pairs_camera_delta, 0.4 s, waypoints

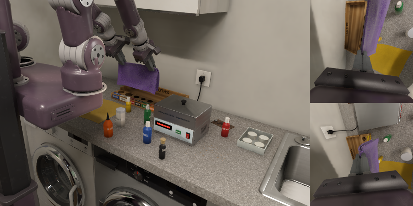R -14 -158 1127, 30 58 76, -50 77 -40, 4. L -154 -197 1212, 29 58 76, -51 77 -39, 4. Base. Camera 579, 5 -92 -40

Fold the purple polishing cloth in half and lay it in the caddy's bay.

R: position x=+12 y=-12 z=+40 rotation rx=+1.1 ry=+0.4 rz=-0.7 grip=-4 | L: position x=+12 y=-13 z=+39 rotation rx=+1.0 ry=+0.1 rz=-0.7 grip=-4 | base forward=+0 left=+0 turn_left=+0.0
